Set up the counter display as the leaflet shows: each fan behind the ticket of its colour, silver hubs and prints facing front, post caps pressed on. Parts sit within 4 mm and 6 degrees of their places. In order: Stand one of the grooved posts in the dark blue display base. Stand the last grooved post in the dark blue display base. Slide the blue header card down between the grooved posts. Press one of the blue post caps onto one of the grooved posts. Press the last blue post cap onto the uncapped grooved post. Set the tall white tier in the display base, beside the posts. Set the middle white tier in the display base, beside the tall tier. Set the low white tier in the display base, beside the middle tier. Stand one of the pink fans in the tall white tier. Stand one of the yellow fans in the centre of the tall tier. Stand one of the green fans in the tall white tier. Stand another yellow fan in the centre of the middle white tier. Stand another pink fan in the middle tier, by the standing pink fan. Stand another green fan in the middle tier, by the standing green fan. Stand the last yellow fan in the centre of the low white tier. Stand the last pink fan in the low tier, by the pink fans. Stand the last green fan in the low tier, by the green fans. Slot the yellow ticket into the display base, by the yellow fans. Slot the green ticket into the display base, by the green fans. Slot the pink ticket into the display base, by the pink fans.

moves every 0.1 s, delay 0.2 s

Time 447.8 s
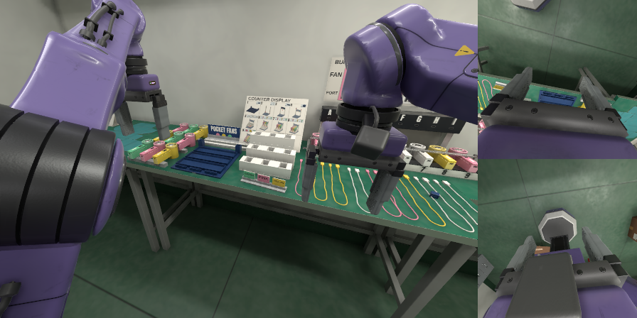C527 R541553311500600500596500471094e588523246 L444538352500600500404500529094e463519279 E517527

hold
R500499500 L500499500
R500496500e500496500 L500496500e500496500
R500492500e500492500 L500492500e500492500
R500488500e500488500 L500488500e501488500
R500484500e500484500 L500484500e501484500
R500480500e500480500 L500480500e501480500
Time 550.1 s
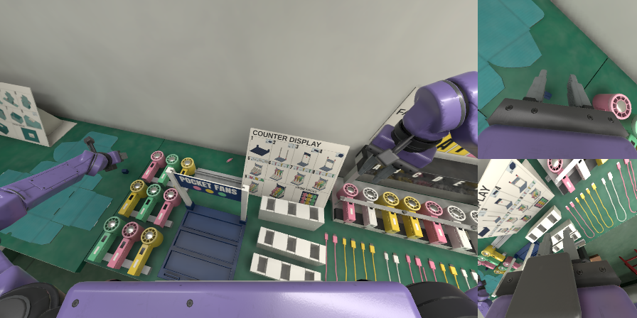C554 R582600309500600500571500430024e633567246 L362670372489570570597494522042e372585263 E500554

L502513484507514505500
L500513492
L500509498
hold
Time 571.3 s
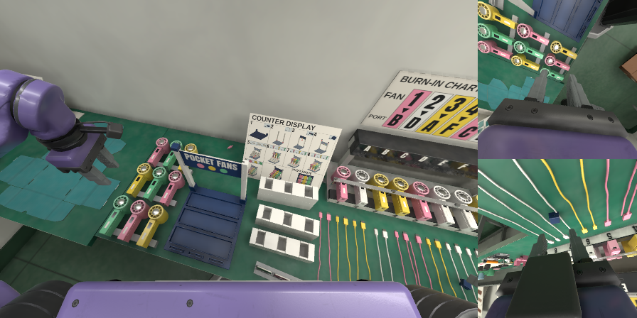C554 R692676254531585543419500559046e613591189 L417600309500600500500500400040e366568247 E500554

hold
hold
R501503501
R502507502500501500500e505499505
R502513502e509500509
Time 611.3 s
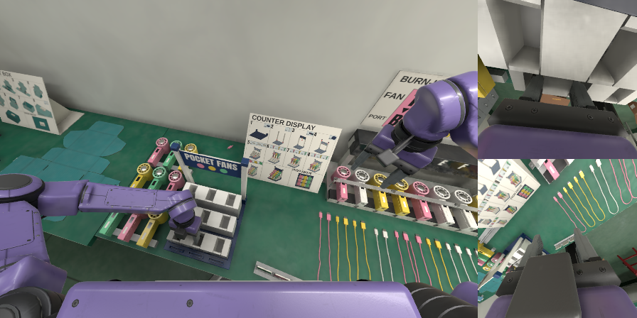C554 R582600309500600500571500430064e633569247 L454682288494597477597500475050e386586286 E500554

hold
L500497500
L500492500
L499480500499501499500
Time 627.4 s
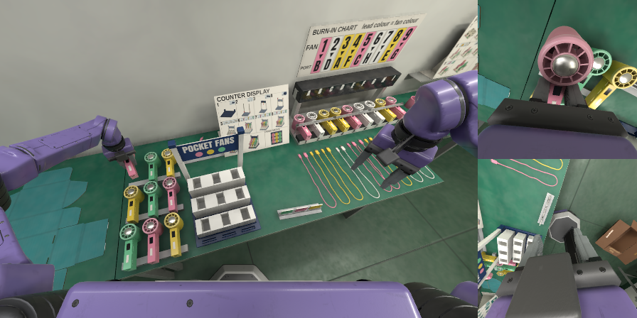C554 R582600309500600500571500430064e634569247 L384659358483598508580509559030e378569276 E500554

L534464456521487528500
L540471452521493528500
L546477451520499526500
L553484455520506524500
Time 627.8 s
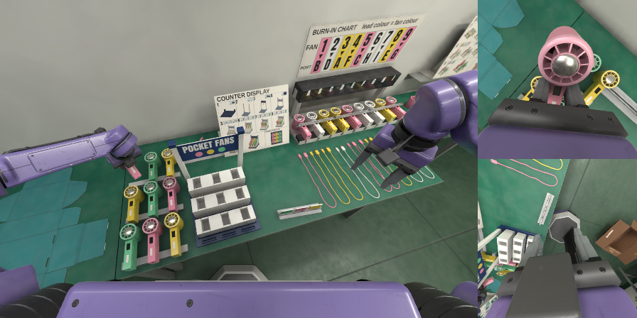C554 R582600309500600500571500430064e633569247 L394644345451583526563513577030e375563270 E500554

L559489460520511522500
L565495470520517519500
L572498480521522516500
L577500493521527512500
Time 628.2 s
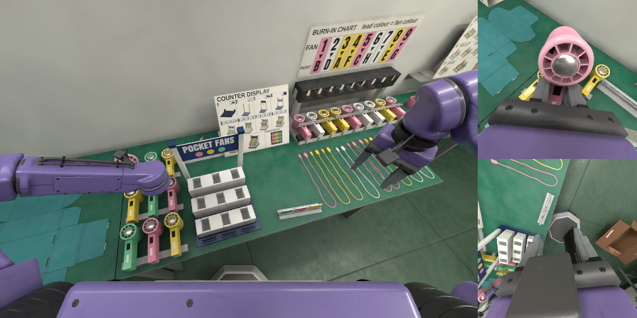C554 R582600309500600500571500430064e634569247 L410639331434560546564512576030e383557281 E500554

L580501504521530508500
L577501515519531504500
L570502523517529502500
L550504527512523501500
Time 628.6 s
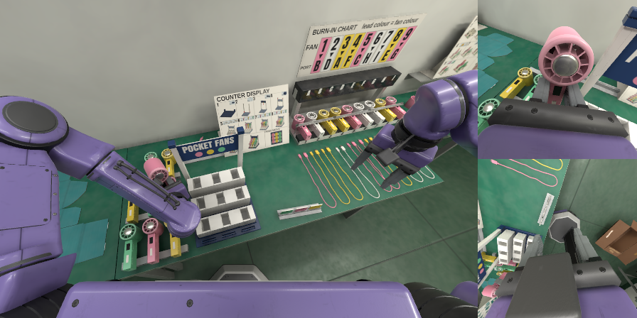C554 R582600309500600500571500430064e633569247 L439638328449531580585505552030e424555306 E500554

L531506527508516501500
L512507522
L502506516
L498503509500501500500
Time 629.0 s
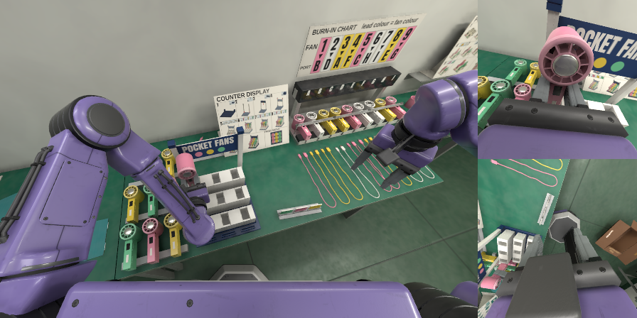C554 R582600309500600500571500430064e633569247 L457640337472517594596500529030e436558308 E500554

hold
hold
hold
hold
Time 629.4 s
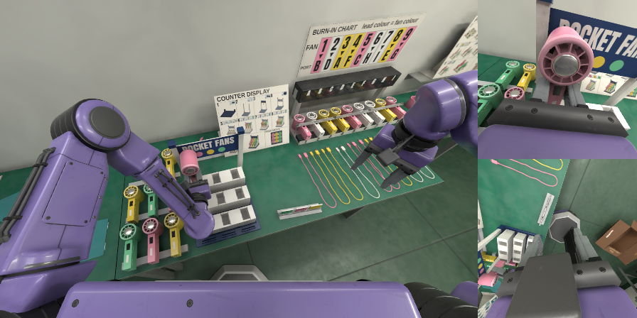C554 R582600309500600500571500430064e633569247 L457641340474517595596500527030e434559308 E500554

L500504499
L500509499
L500516498
L500521499
L500525499
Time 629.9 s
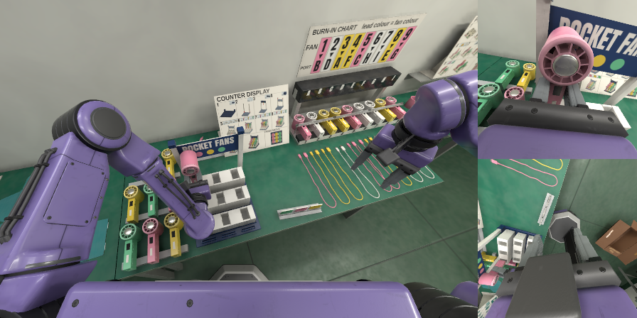C554 R582600309500600500571500430064e633569247 L457642340473517595596500527030e435560308 E500554

L500525500
L500522500
L500516500
L500509499
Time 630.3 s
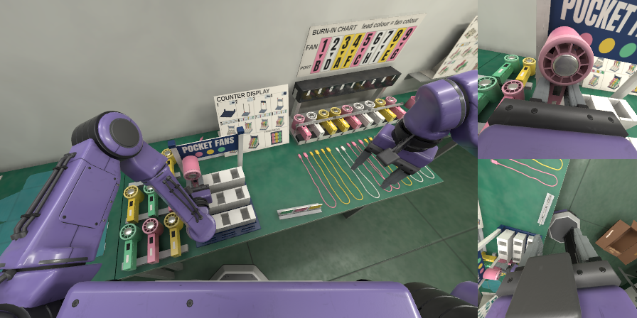C554 R582600309500600500571500430064e633569247 L457651340473517595596500527030e437569309 E500554

L500504499
hold
hold
hold
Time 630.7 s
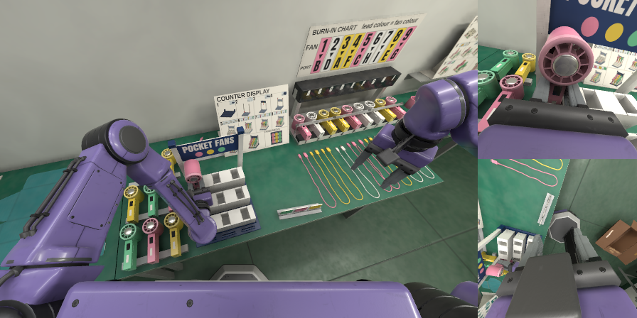C554 R582600309500600500571500430064e633569247 L457655340474517595596500527030e438572310 E500554

L500501500500500500516
hold
hold
hold
L501499497
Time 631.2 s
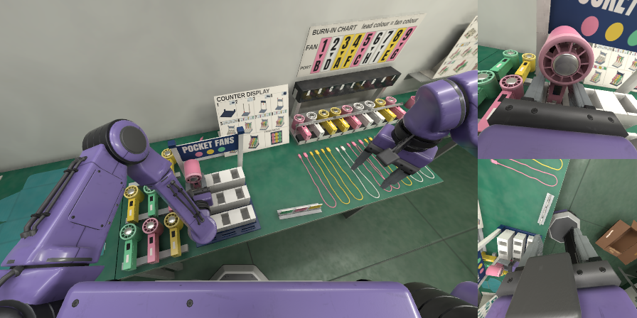C554 R582600309500600500571500430064e633569247 L457655339474517595596500527046e438572309 E500554

L502499493
L504497484
L506496475
L503495467497497500500
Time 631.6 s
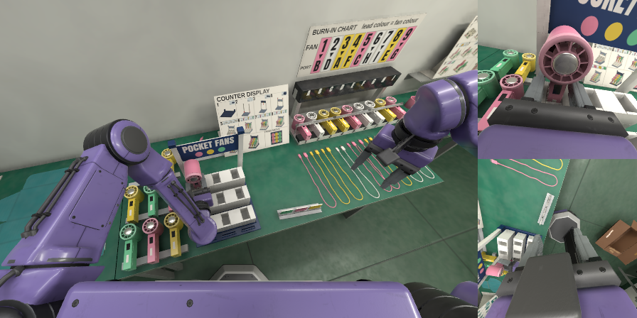C554 R582600309500600500571500430064e633569247 L457655338473517595596500527046e440572309 E500554

L496496464494492500500
L482498466488485500500
L467502471482479499500
L454506479477475497500
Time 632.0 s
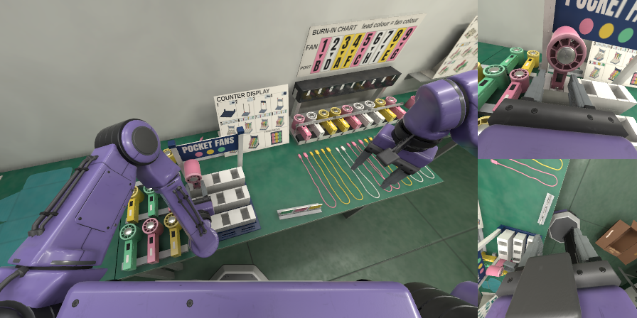C554 R582600309500600500571500430064e633569247 L458653328471520594595501530046e444571309 E500554

L446510486473475493500
L442513496471477489500
L442515507471481485500
L445516520471486482500
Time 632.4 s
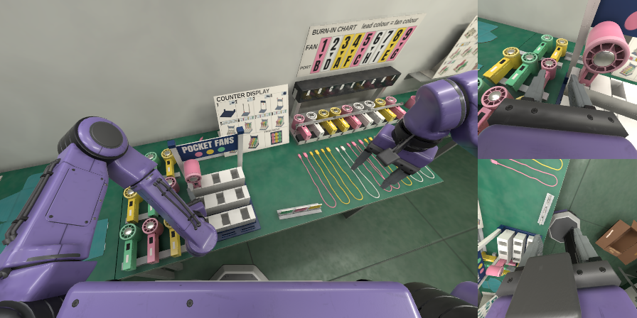C554 R582600309500600500571500430064e633569247 L442655319446547570582510556046e412571304 E500554

L450516531471492478500
L458515542471498476500
L467513551472503474500
L477510558473508474500
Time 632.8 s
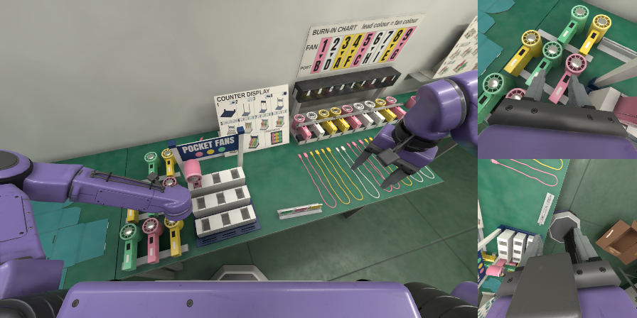C554 R582600309500600500571500430064e634569247 L424661327451579538575515564046e381573282 E500554

L486506563474512474500
L494503564475515476500
L502500561477517479500
L506500555480518482500
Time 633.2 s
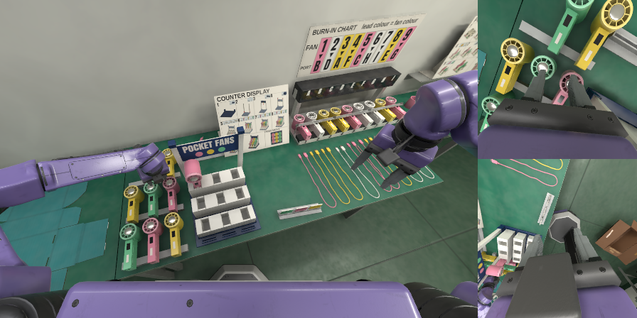C554 R582600309500600500571500430064e633569247 L415665344477596514583512554046e379574280 E500554

L509504545484516486500
L509509535487513489500
L508512520492508494500
L506512509
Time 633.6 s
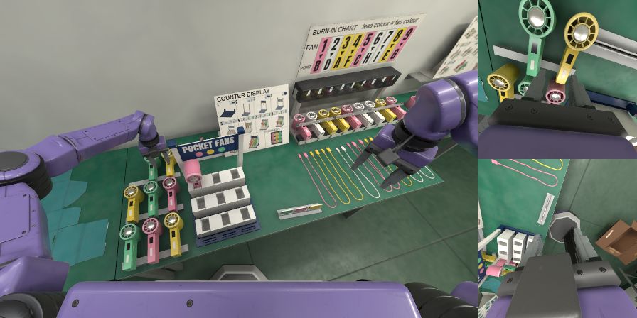C554 R582600309500600500571500430064e633569247 L416665363500600490594503534046e394577294 E500554

L503508502
hold
hold
hold
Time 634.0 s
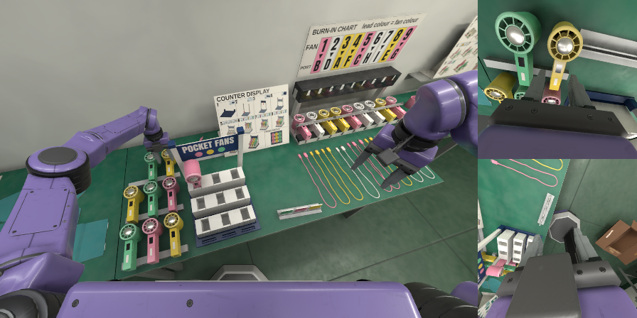C554 R582600309500600500571500430064e633569247 L417669369505598483596500528046e406583301 E500554

hold
L501505500500501500500
L501510499
L501518499
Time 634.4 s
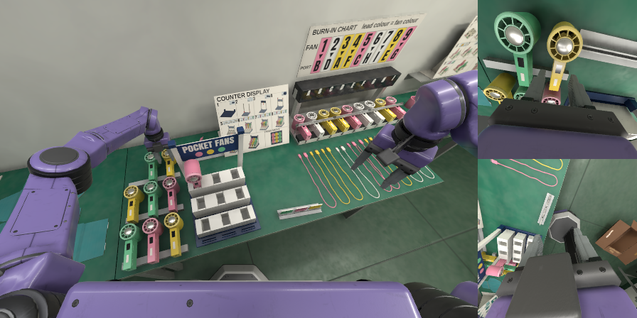C554 R582600309500600500571500430064e633569247 L418669369505598483596500528046e406583301 E500554

L501523500
L501527500
L500528500
L500524500
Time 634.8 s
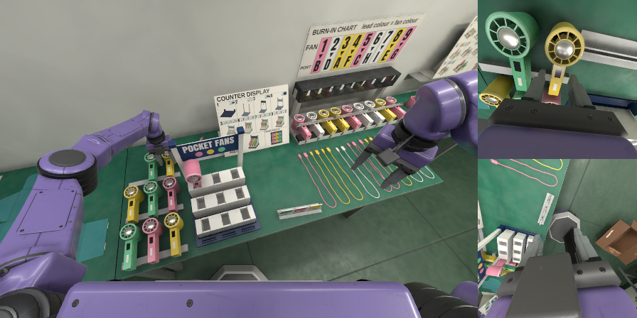C554 R582600309500600500571500430064e633569247 L418676369505598483596500527046e410588302 E500554

L500518500
L500510500
L500505500
hold
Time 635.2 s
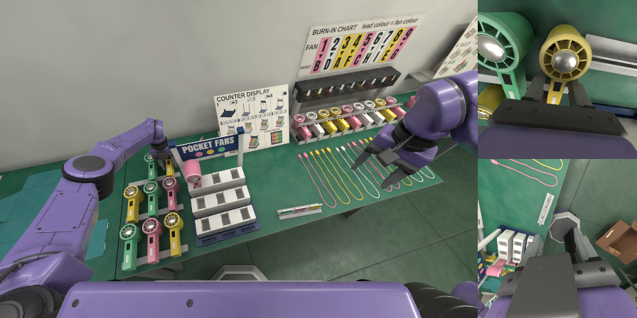C554 R582600309500600500571500430064e633569247 L418683369505598483596500527046e414593302 E500554

hold
hold
L500500500500500500460
L500500500500500500460
L500500500500500500460
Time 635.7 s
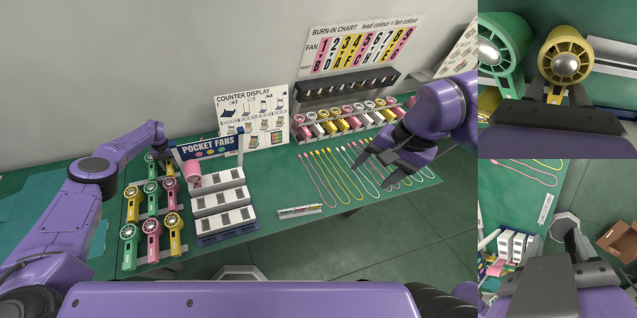C554 R582600309500600500571500430064e633569247 L418685369505598483596500527046e415594302 E500554

hold
L500497500
L500493500
L501483501501500500500
L501471502502500500500
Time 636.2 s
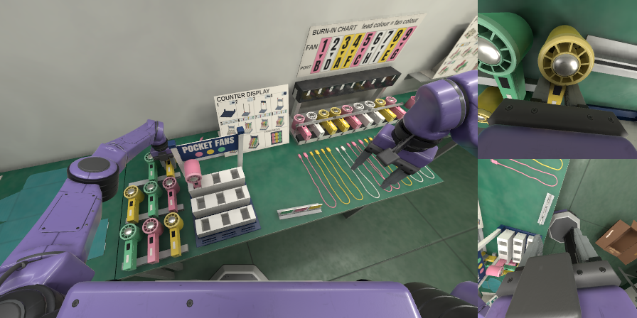C554 R582600309500600500571500430064e633569247 L418684369505598483596500527030e414594302 E500554

L503455504504501500500
L505442507505502501500
L508432509508502501500
L510427510509502501500
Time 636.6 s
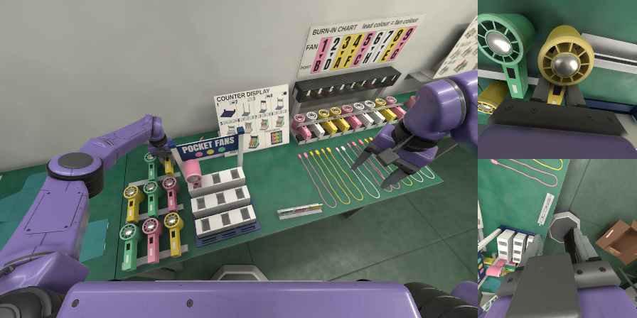C554 R582600309500600500571500430064e633569247 L418676369504599485596500527030e408587301 E500554

L513424509511502501500
L515423508512503502500
L518424506513503502500
L521425504514503502500e485469484
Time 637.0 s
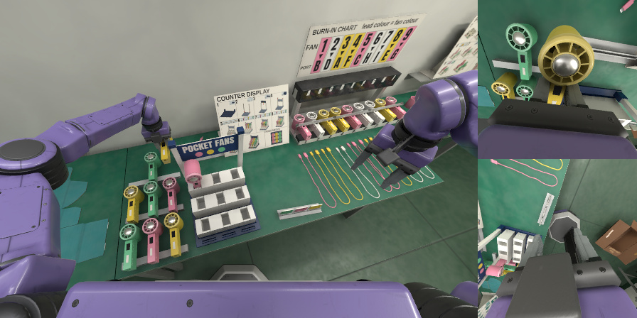C554 R582600309500600500571500430064e633569247 L422652373503600496597498524030e398572297 E500554

L524426500515503502500
L528428497517503502500
L533431492519502503500
L539437486521502503500
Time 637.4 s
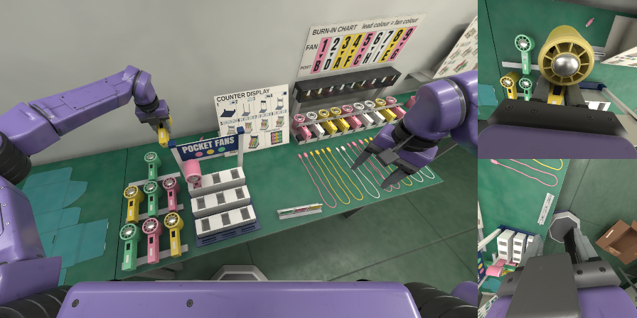C554 R582600309500600500571500430064e633569247 L430622374500599516598497519030e391558290 E500554

L544446479523501503500
L550457472526501503500
L552473466527500504500
L554490461528500504500
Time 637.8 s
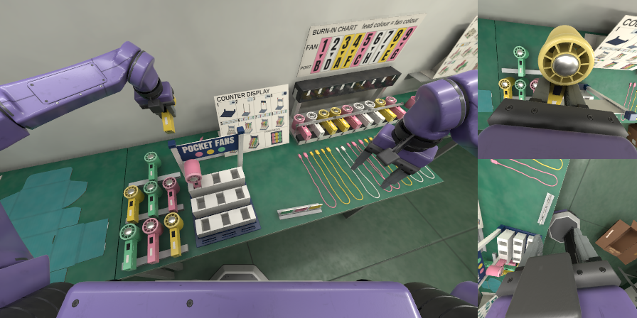C554 R582600309500600500571500430064e633569247 L443601369497591541599496517030e388550284 E500554

L552508459528499504500e512493509
L549523458527498504500e525495521
L543535461526497505500e541493531
L537545465525497505500
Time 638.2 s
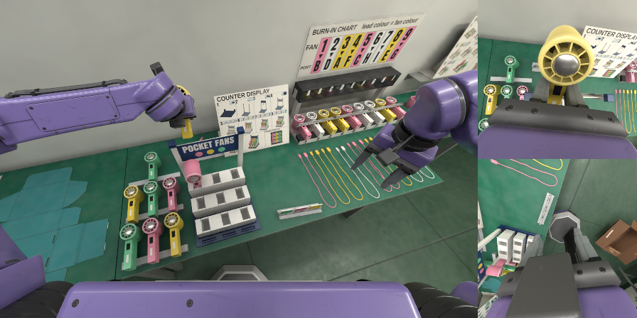C554 R582600309500600500571500430064e633569247 L462598356491571570599496516030e391547286 E500554

L530553470525496506500
L524559474524495506500
L516562481523495507500
L508562489521494507500
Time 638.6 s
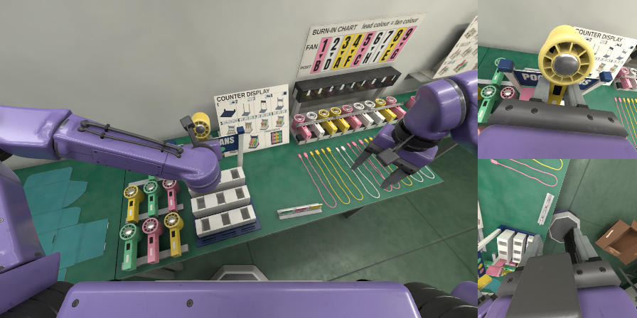C554 R582600309500600500571500430064e633569247 L474614344483546587598498520030e417545300 E500554

L502555499517495506500
L497543508512497504500
L495529513507498502500
L494517513
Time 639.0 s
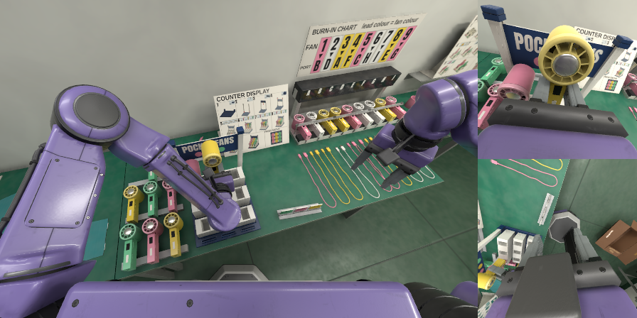C554 R582600309500600500571500430064e633569247 L477635341475522594597500526030e445557307 E500554

L496508509
L498503505
hold
hold
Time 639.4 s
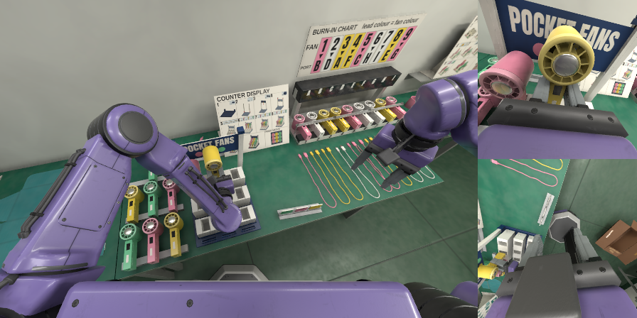C554 R582600309500600500571500430064e633569247 L476642345473517595596499527030e447562308 E500554

hold
hold
L500503499
L500508499
L500515499
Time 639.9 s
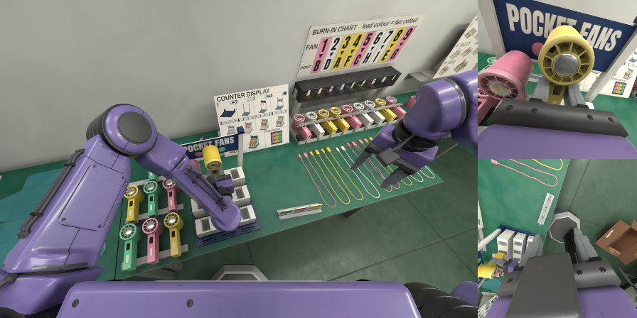C554 R582600309500600500571500430064e633569247 L475642345473517595596500527030e446562308 E500554

L500520499
L500524499
L500525500
L500522500
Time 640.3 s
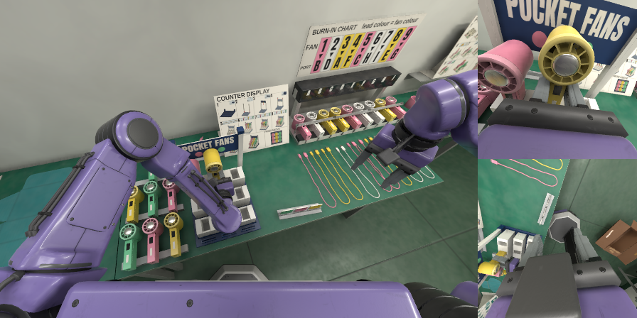C554 R582600309500600500571500430064e633569247 L476647345473517595596500527030e448566308 E500554

L500516500
L500509500
hold
hold
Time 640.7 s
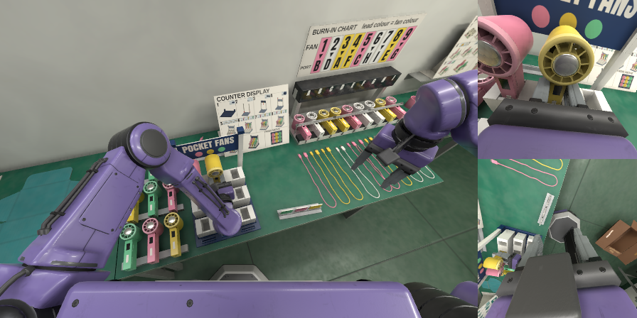C554 R582600309500600500571500430064e633569247 L476655345473517595596500527030e449573308 E500554

hold
hold
L500501500500500500516
hold
hold
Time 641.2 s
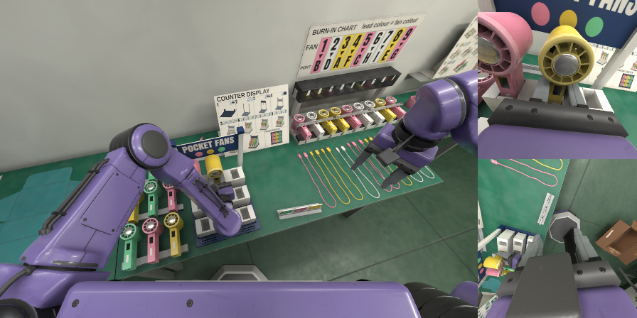C554 R582600309500600500571500430064e633569247 L476655345473517595596500527030e450573309 E500554

hold
L500499497
L501498492
L504497484
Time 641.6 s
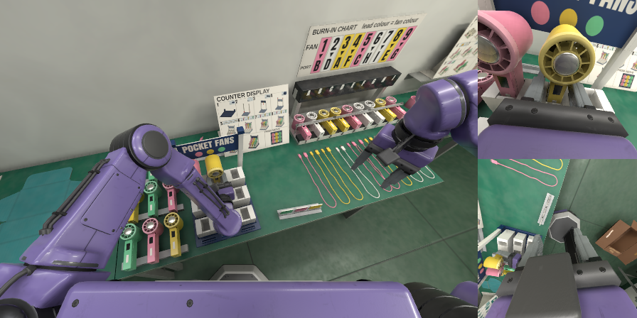C554 R582600309500600500571500430064e633569247 L476655345473517595596500527046e450574308 E500554

L506496475
L503496466498498500500
L494497460495493499500
L477500458490486498500
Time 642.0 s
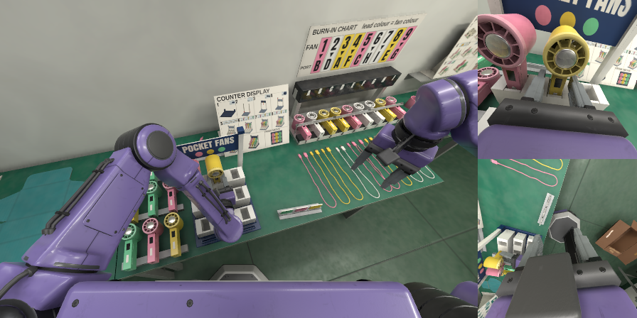C554 R582600309500600500571500430064e633569247 L477654337473518595596500527046e454572307 E500554

L458504459484480496500
L442507464479477494500
L432508472477477491500
L428508484475480488500
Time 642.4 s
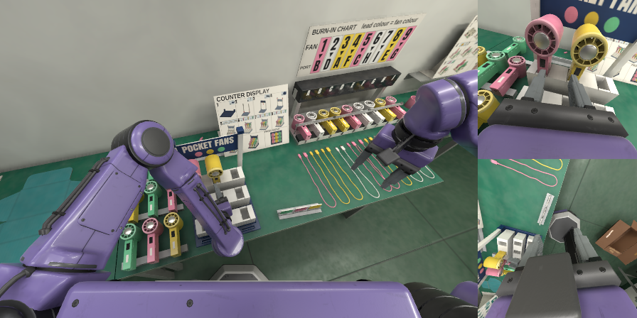C554 R582600309500600500571500430064e633569247 L465655323457534583589502546046e445571309 E500554

L428508495475483485500e373496470
L432508507475488483500e370494447
L437507516476493481500
L441507526476498480500
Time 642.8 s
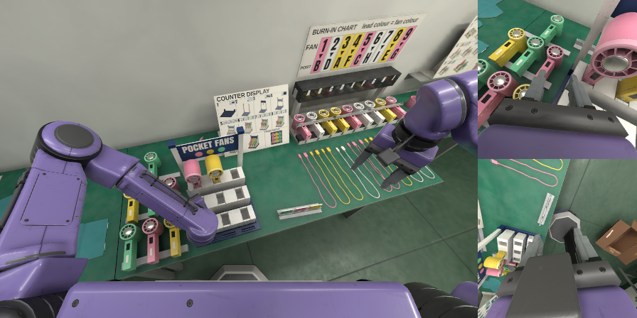C554 R582600309500600500571500430064e633569247 L441658319449564557578506562046e404570301 E500554

L445506533476502480500
L449506540476506481500
L454506544476509481500
L458506548476511481500
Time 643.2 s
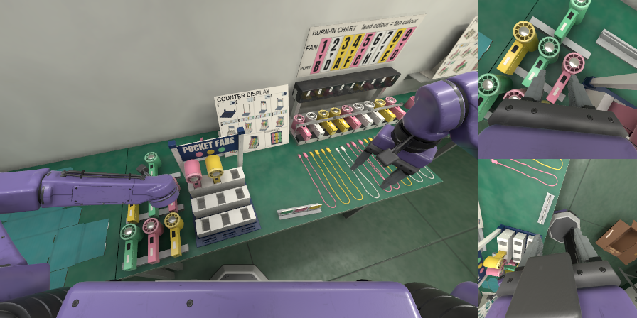C554 R582600309500600500571500430064e634569247 L423660328464586537578506562046e380570280 E500554

L462505551476513482500
L467505552476515483500
L473505549478516485500
L478506546480516487500
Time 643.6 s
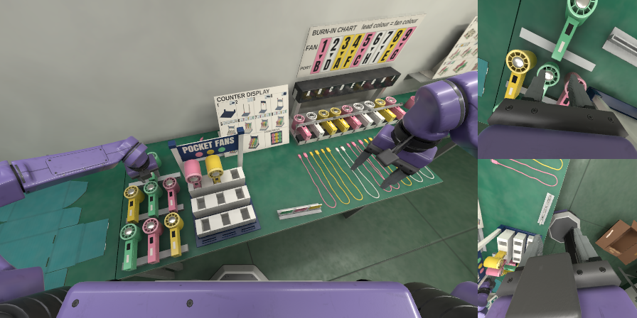C554 R582600309500600500571500430064e633569247 L407663347490599508588505546046e378570277 E500554

L483510538483514490500
L487514530487511493500
L493515517493507496500
L497513508
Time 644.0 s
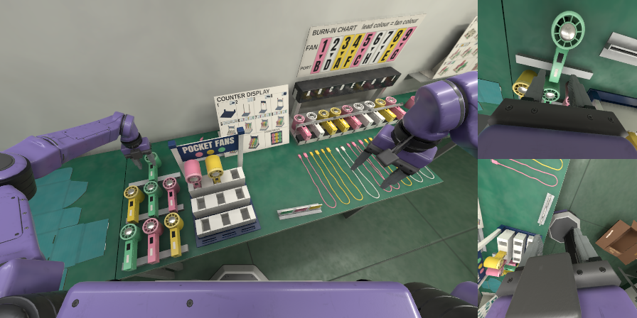C554 R582600309500600500571500430064e633569247 L400666360503599488595501531046e388574290 E500554

L498508501
hold
L499501499500500500500
hold
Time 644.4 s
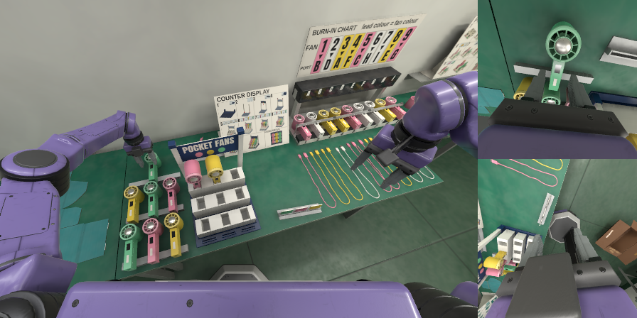C554 R582600309500600500571500430064e633569247 L399670364505598483596500527046e398580297 E500554

hold
L500504500
L500509499
L500517499
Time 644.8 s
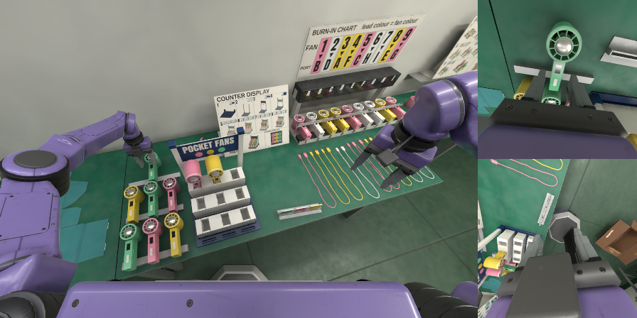C554 R582600309500600500571500430064e633569247 L399670364505598483596500527046e398581296 E500554

L500523500
L501528500
L500528500
L500524500
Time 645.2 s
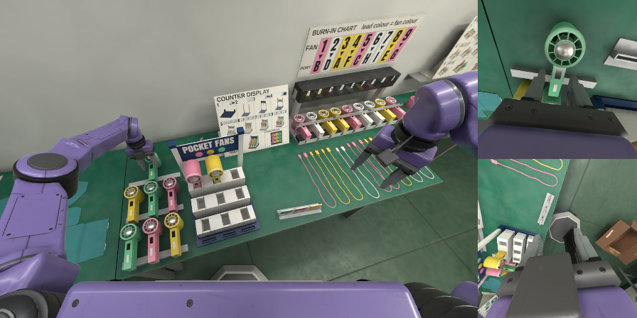C554 R582600309500600500571500430064e633569247 L399676364505598483596500527046e400584297 E500554

L500518500
L500511500
hold
hold
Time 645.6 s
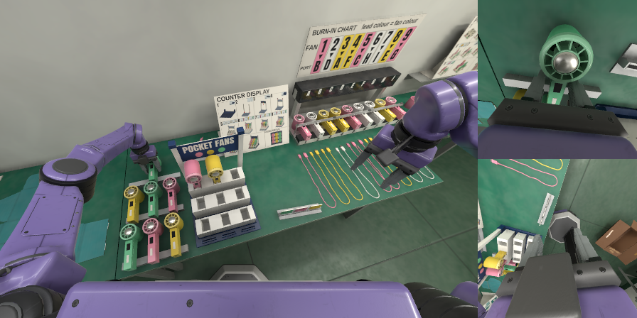C554 R582600309500600500571500430064e633569247 L399684363505598483596500527046e405591299 E500554

hold
L500500500500500500460
L500500500500500500460
L500500500500500500460
hold
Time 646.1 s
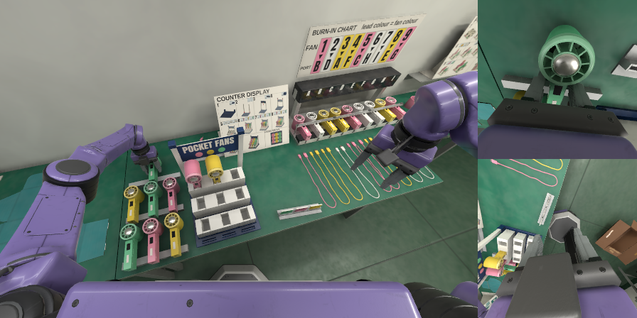C554 R582600309500600500571500430064e633569247 L399685363505598483596500527040e405592299 E500554

L500499500
L500496500
L500490500
L502479503502501500500
L506468506506502500500
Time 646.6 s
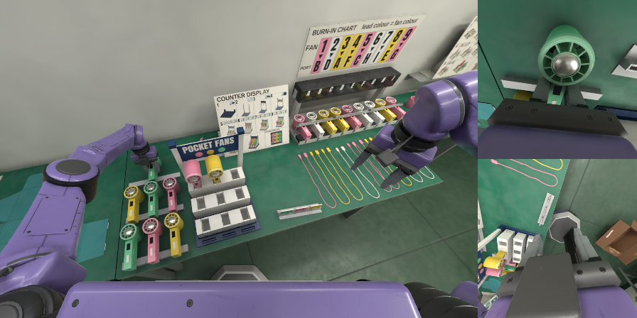C554 R582600309500600500571500430064e633569247 L399685363505598483596500527030e405592299 E500554

L512456512512503500500
L518447517519505500500
L525440521525506500500
L530436521528507500500
